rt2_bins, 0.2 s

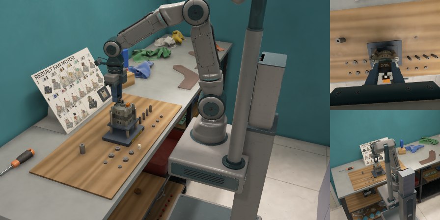R 453 94 190, -1 1 -100, -3 -100 -1, 29. Base. Camera -165 1176 827, 30 -82 -49, -93 -36 2

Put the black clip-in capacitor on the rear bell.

0 128 128 122 128 128 127 209 128 128 128
